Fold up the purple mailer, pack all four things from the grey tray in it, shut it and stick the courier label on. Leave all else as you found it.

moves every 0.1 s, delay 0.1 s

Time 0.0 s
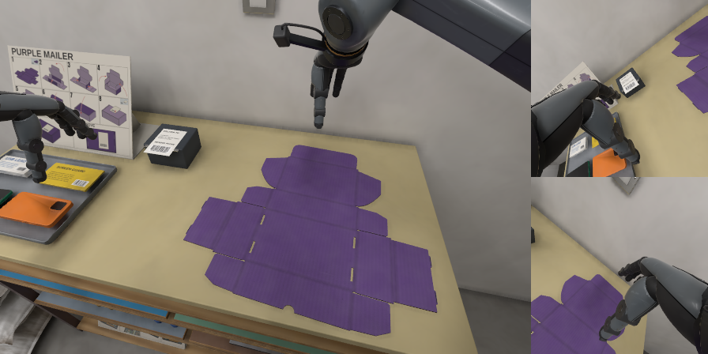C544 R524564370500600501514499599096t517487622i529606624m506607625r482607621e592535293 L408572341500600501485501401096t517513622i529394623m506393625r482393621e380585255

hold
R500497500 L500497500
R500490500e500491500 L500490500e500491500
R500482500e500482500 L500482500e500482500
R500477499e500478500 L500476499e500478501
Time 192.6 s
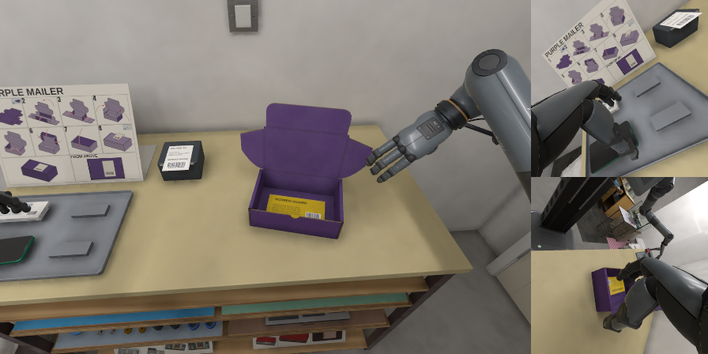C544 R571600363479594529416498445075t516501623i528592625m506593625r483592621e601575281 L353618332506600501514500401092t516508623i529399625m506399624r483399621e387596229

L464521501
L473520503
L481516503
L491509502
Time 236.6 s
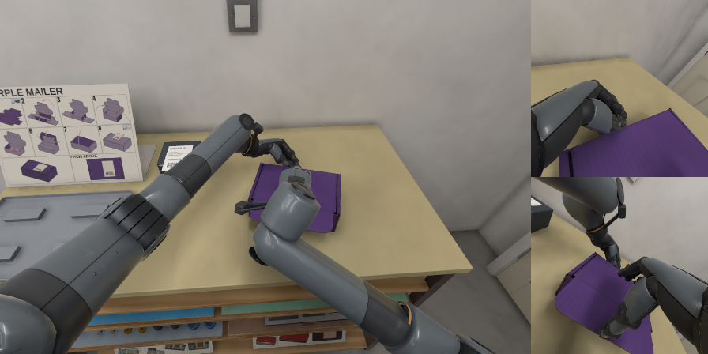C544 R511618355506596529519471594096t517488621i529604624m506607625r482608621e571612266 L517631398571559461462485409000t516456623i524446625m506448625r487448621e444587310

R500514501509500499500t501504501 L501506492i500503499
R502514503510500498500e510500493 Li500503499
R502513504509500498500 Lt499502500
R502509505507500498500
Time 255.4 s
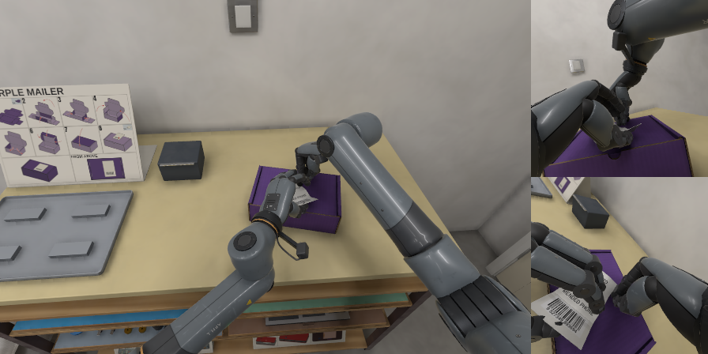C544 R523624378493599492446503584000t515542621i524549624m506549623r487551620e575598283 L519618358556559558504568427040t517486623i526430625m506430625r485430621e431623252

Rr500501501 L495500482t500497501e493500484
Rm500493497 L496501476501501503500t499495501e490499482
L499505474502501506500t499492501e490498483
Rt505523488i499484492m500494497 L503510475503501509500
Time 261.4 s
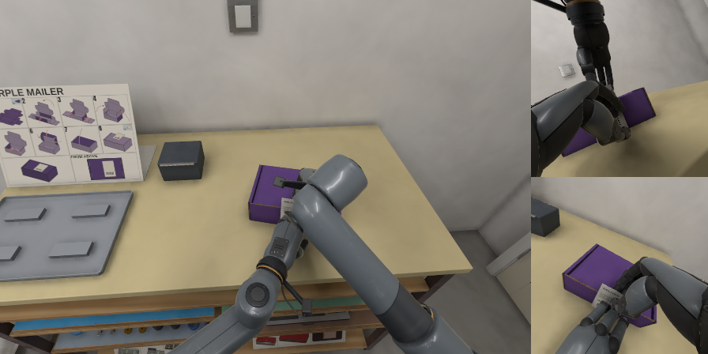C544 R517620353479598504517500598009t519534623i525559625m506560624r487556621e571615262 L521638343546565560487572432030t517477624i526430625m506432625r485430621e426623243

Rt498501501i500495500m500495500 Lm500496500
Rt498502501i500495500m500495500 Lm500496500
R501501500t498502501i500496500m500495500
Rt498499501i500498500m500499500r500499500 Lm500497500
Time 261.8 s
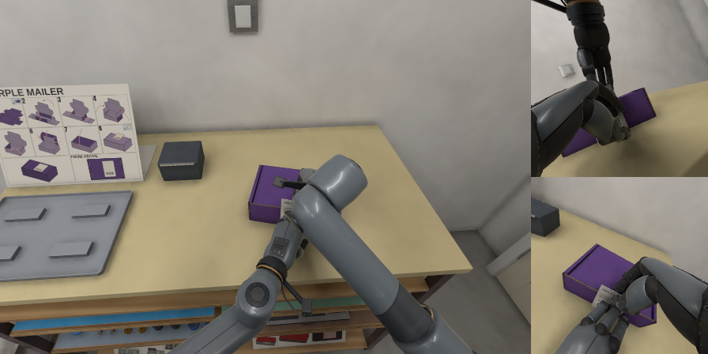C544 R517620353479598504517500598000t519539623i524554625m506554625r487552621e571615262 L521638343546565560487572432031t517477624i526430625m506430625r485430621e426623243

Rt498503498i500497498m500500499r500496500
Rt499507496i500494497m500498498
Rt500510496i499492497m500497498
R500497499 L499499499
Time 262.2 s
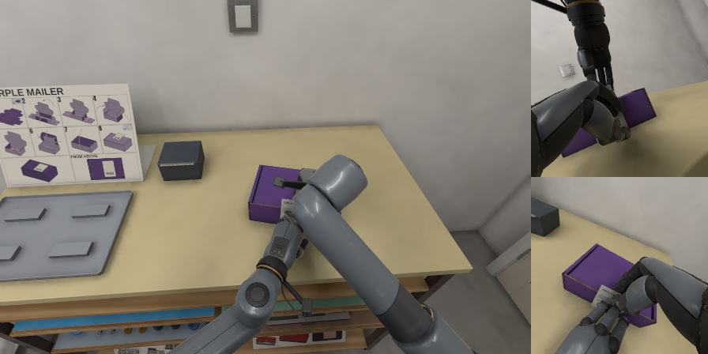C544 R517620353479598504518500598000t519540622i524553625m506554624r487549621e571615262 L521638343546565560488572432031t517477624i526430625m506429624r485430621e426623243

R500492499 L499498498
R500488499 L498498497
R500486499t500510497m500496499 L498499496m500501500
R500482500 L499499495m500502500
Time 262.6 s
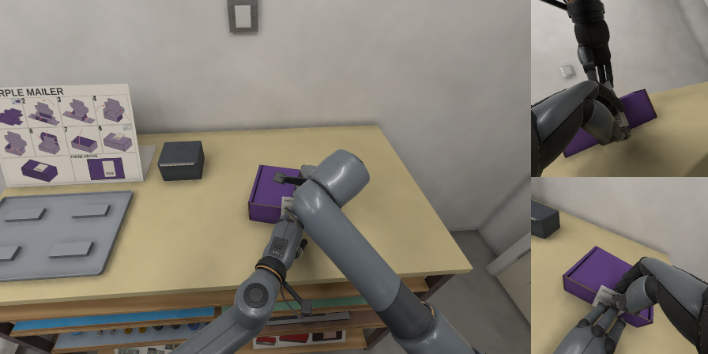C544 R517615352479598504518500598000t518540623i524552625m506554624r487548621e571614264 L521637342545565561488572432032t517477624i526430625m506427625r485430621e426623242

R500478500i499492497 L499498495
R500476501t501510496m500496498 L498497495m500502500
R500475502499500500500 L498497495m500501500
R503474505497500500500 L498498495
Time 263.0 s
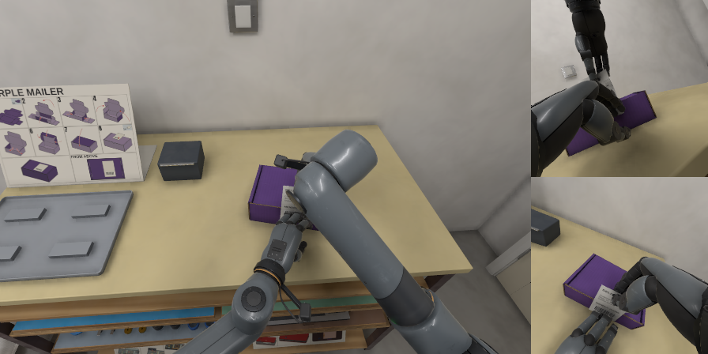C544 R517607353479598503518500598000t518540623i524552625m506553625r487548621e570612268 L520636340546565560488572432031t517477624i526430625m506430625r485430621e425623241

R506475508495500501500e498485522 L498498495
R507480509493500501500e504482522 L498498495
R508485508493500501500e508482519 L499498496
R506492505e507489510
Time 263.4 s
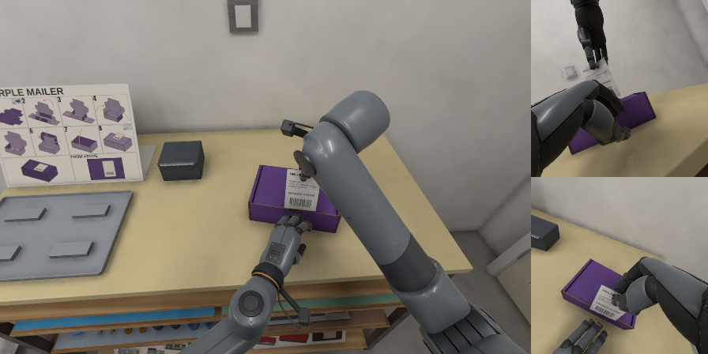C544 R520596356478597494518510598000t518540623i524552625m506553624r487548621e570604278 L519635337546565560488572432030t517477624i526430625m506430625r485430621e424622238

hold
hold
hold
R500502503497500500500 Lt500504500i500495500m500495500r500495500
R500503506495501501500 Lt500510500i501490500m500490500r499489500
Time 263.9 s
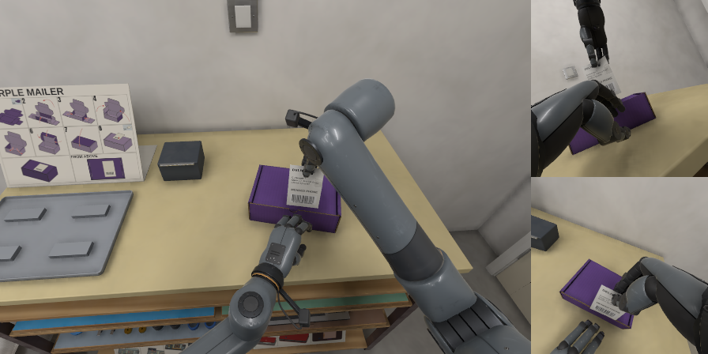C544 R521596356478597493518511598000t518540623i524552625m506553624r487548621e571603279 L519635337546565560488572432030t517477624i526430625m506430625r485430621e424622238

R500504507494501501500 Lt500514500i501486500m500486500r499486500
R500505507493501500500
R500505508492502500500e498491510
R501505508493502500500t502510496e501490510
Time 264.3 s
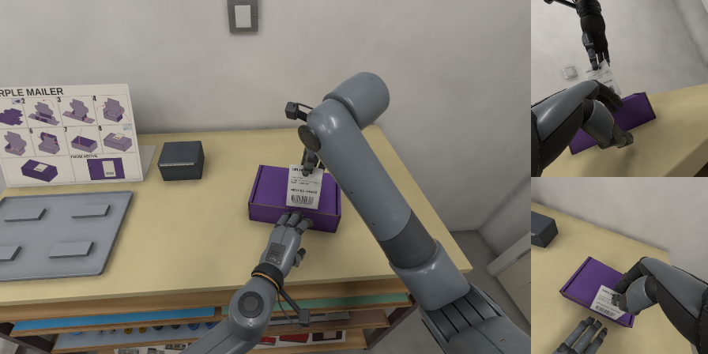C544 R521597359477596485519520596000t518540623i524552625m506553624r487548621e568601282 L519635337546565560488572432056t517489624i527417625m506417625r484417621e424622238

R501505507493502500500e502489509
R501505507493501501500e501489509
R501505509493501501500e499490508
R501506511494501501500
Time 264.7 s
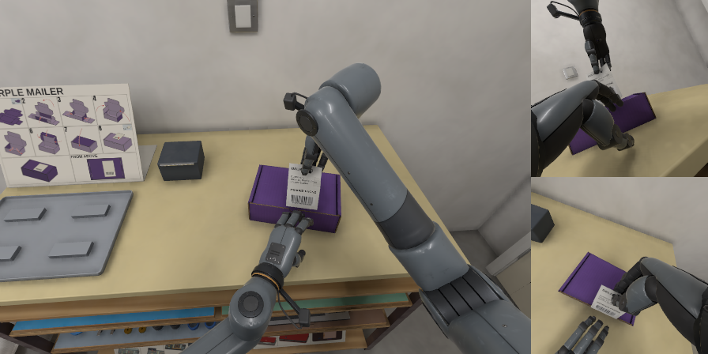C544 R521600362476593473521532592000t518540623i524552625m506553624r487548621e568595288 L519635337546565560488572432060t516491624i527416625m506415625r484415621e424622238

R502508513494501501500
R503509514494500501500
R503509515495500501500
R503511515497500501500
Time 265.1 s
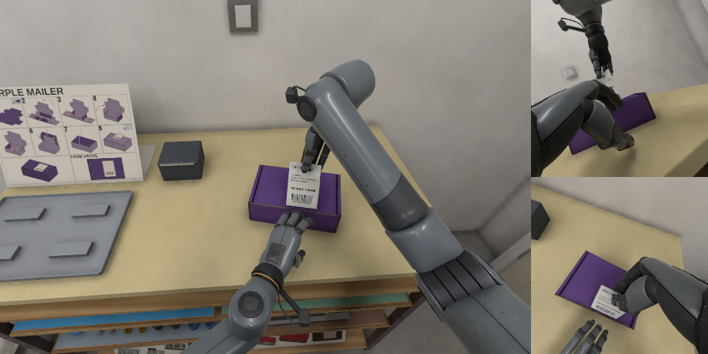C544 R522603367475590465521541589000t518540623i524552625m506553624r487548621e567591290 L519635337546565560488572432060t516492624i527415625m506415625r484415621e424622238

R503511515498500500500
R502512514 L499499500
R502512512e503494503 L499494501500500503500
R502512510e508493503 L498489502499500506500
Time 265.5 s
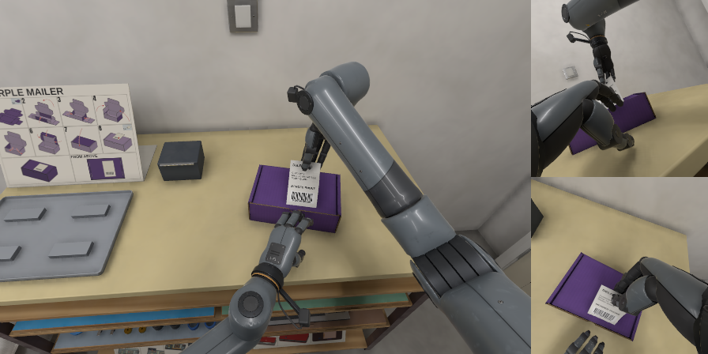C544 R523608374474588461521544587000t518540623i524552625m506553624r487548621e564588293 L519635337546565560488572432060t516492624i527415625m506415625r484415621e424622238

R503512508e504495502 L498484502499500508500
R503512507e500498501 L498482503499500509500
R501512507 L498482506499500509500
R500512507 L498485508499501509500
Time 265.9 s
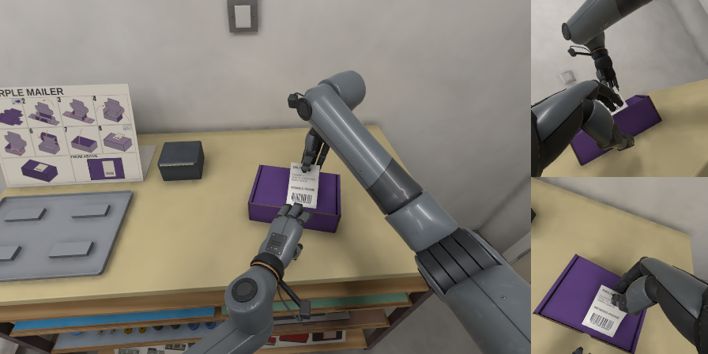C544 R524613378474589461521544587000t518540623i524552625m506553624r487548621e566585294 L518628338538571560480569431060t516492624i527415625m506415625r484415621e425623239

R501511506 L500492511
R501509504 L502498513500500502500
R501506502t503511497 L502500509
hold
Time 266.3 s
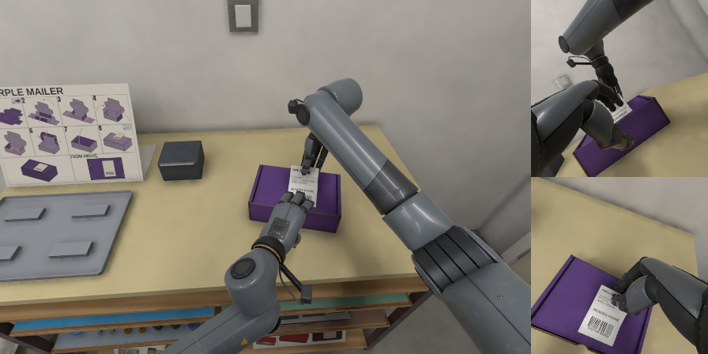C544 R524618380474589461521544587000t518540623i524552625m506553624r487548621e565585295 L518624344533574559474567430060t516492624i527415625m506415625r484415621e425623247

hold
hold
L502503506
L504507513
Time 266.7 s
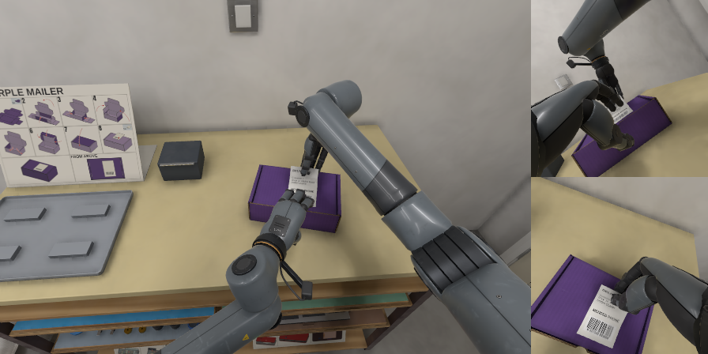C544 R524619381474589462521544587000t519540623i524552625m506553624r487548621e565585295 L518624344533574559474567430060t516492624i527415625m506415625r484415621e425623247

L504509516
L504509515e505500511
L503509510e504500507
L501510505e503500501
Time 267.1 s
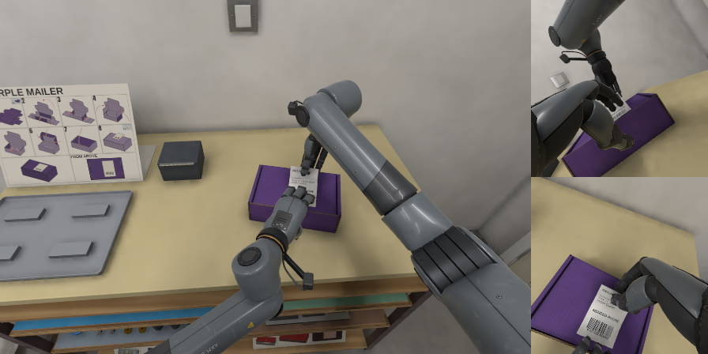C544 R524619380474589462521544587000t519540623i524552625m506553624r487548621e565585295 L520628350533574559474567430060t516492624i527415625m506415625r484415621e428623251

L500510501
L500508500
L500504500
L500502500
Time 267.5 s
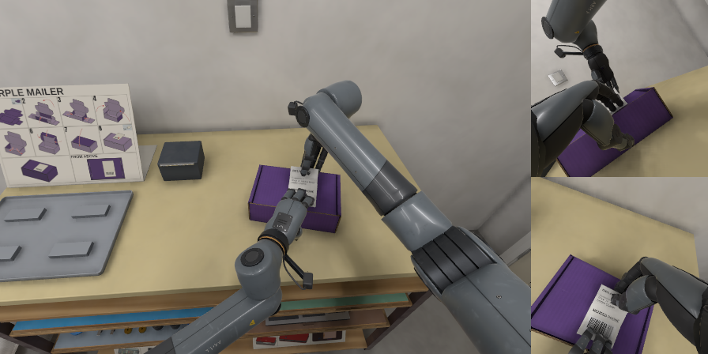C544 R524619381474589462521544587000t519540623i524552625m506553624r487548621e565585295 L520632352533574559474567430060t516492624i527415625m506415625r484415621e429623251

hold
hold
L500502500
L500504500
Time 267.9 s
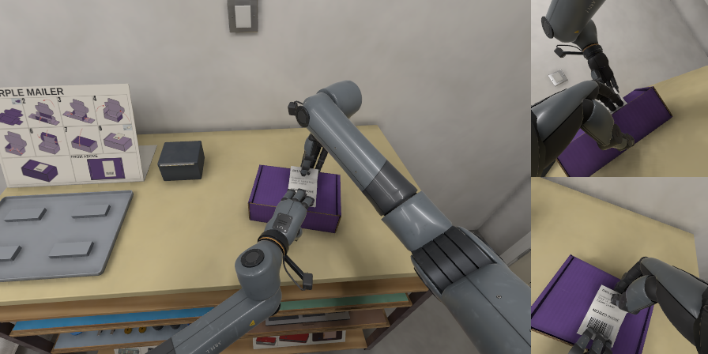C544 R524619381474589462521544587000t519540623i524552625m506553625r487548621e565585295 L520632351533574559474567430060t516492624i527415625m506414625r484415621e429623251

L500505501m500502500
L501505501
L501505501m500504500
hold
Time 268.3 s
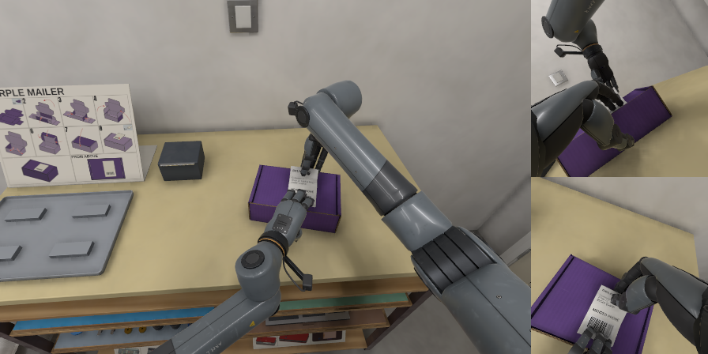C544 R524619381474589462521544587000t519540623i524552625m506553625r487548621e565585295 L520633352533573560474568431061t516492624i527415625m506412624r484415621e430623251

hold
Rt501505498i500496498m500498499 Li500500499m500505500
R500500501t499500500i500499500m500499500 Lm500506500r500500499
Rt500499500i500501500m500501500r500501500
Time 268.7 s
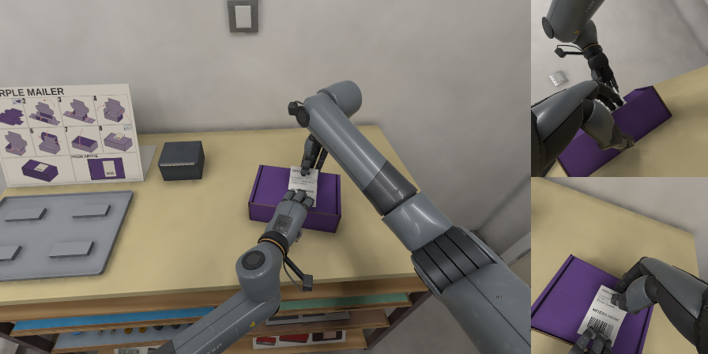C544 R524619381474589462521544587000t519540623i524552625m506554625r487548621e565585295 L520633352533573560474568431061t516492624i527415625m506413624r484415621e430623251

Rt500498500i500502500m500502500r500502500
Rt501498500i500503500m500503500r500503500 Li500500501m500507501
Rt500497500i500504500m500503500r500504500 Lr500500501
Rt499491500i501513500m500508499r499514501 Lm500508501
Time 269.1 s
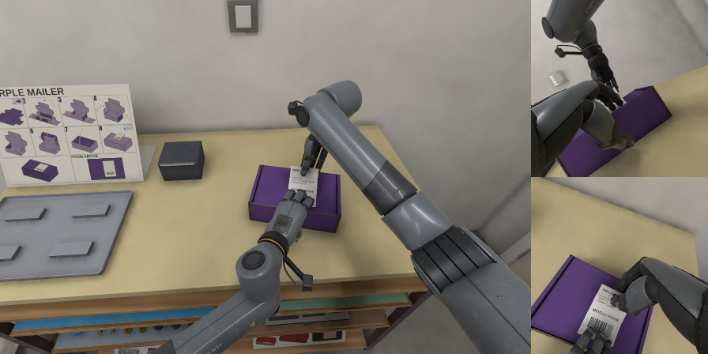C544 R524618381474589462521544587001t519538623i524554625m506556625r487550621e565585295 L520633352533573560474568431061t516492624i527415625m506413625r484415620e430623251

Rt498487500i502519500m500512500r498517500 Lm500508500
Rt498490500i502518499
R500499502500500501500t499494500i501514498r499508499 Lm500510499
Rm500502500
